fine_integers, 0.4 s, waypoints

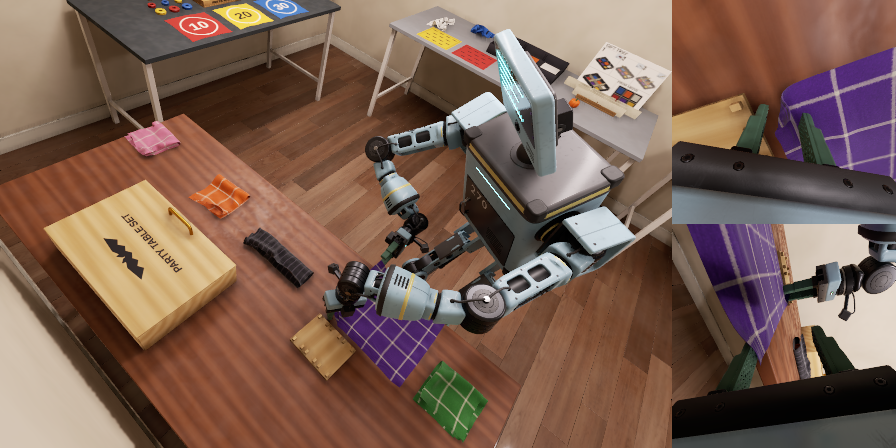R 424 -7 28, 86 51 -12, 9 7 99, 64. L 634 129 17, 1 -1 -100, -100 8 -1, 38. Base. Camera 974 504 1005, -35 -54 -76, -92 33 19
42355,-739,2836,9571,16992,15040,6418,63438,12858,1739,-21232,23114,-187,3778,0,0,0

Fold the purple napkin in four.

42347,-743,2679,9572,16990,15041,6245,63434,12855,1728,-21333,23019,-186,3478,4,-1,0
